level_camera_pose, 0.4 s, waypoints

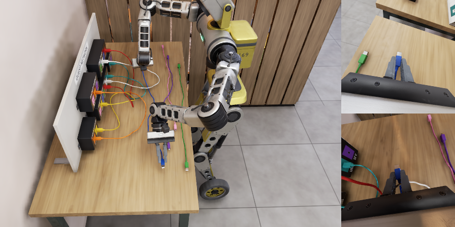R -166 975 1338, -16 71 69, 97 0 22, 14. L -34 980 689, 8 71 -70, -99 0 -11, 14. Base. Camera 1039, 0 72 70, 100 0 0
R458744585484571569597500522014 L492745422508571430401500489014 B500500500

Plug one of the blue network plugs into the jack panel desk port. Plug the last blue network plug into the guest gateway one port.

R443729584462571560584500554000 L483736456477571433405500532000
